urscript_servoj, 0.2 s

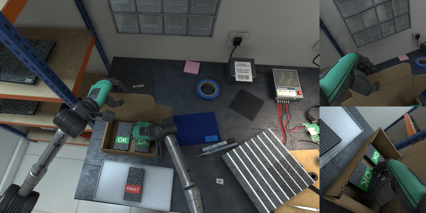R joints 57 17 -44 63 71 -68 -70, 606 -47 19, 20 0 -98, 1 100 0, 58, tips 15 12 125, 20 84 125, 4 84 125, -13 84 122, -28 80 109. L joints 62 13 -37 92 17 -72 49, 671 11 278, 34 -33 -88, -94 -7 -34, 29, tips 16 -25 124, 21 -69 125, 4 -69 126, -13 -70 122, -27 -72 109. Torso joints 219. Base. Camera 350 -191 862, 44 10 -89, 11 -99 -5
servoj([0.9979, 0.2985, -0.7750, 1.1051, 1.2400, -1.1899, -1.2294]) # right
rq_move(102) # right
set_thumb([0.015, 0.012, 0.125]) # right
set_index([0.020, 0.084, 0.125]) # right
set_middle([0.004, 0.084, 0.125]) # right
set_ring([-0.013, 0.084, 0.122]) # right
set_little([-0.028, 0.080, 0.109]) # right
servoj([1.0897, 0.2217, -0.6389, 1.6026, 0.3027, -1.2621, 0.8605]) # left
rq_move(177) # left
set_thumb([0.016, -0.025, 0.124]) # left
set_index([0.021, -0.069, 0.125]) # left
set_middle([0.004, -0.069, 0.126]) # left
set_ring([-0.013, -0.070, 0.122]) # left
set_little([-0.027, -0.072, 0.109]) # left
set_torso([0.219])
set_base([0.000, 0.000, 0.0000])

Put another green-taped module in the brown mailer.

servoj([1.0002, 0.2948, -0.7786, 1.0972, 1.2359, -1.1900, -1.2291]) # right
rq_move(141) # right
set_thumb([0.015, 0.035, 0.120]) # right
set_index([0.020, 0.071, 0.124]) # right
set_middle([0.004, 0.076, 0.124]) # right
set_ring([-0.013, 0.081, 0.122]) # right
servoj([1.0911, 0.2213, -0.6382, 1.6003, 0.3037, -1.2609, 0.8594]) # left
rq_move(192) # left
set_thumb([0.014, -0.030, 0.124]) # left
set_index([0.021, -0.064, 0.125]) # left
set_middle([0.004, -0.063, 0.126]) # left
set_ring([-0.013, -0.065, 0.122]) # left
set_little([-0.027, -0.067, 0.109]) # left
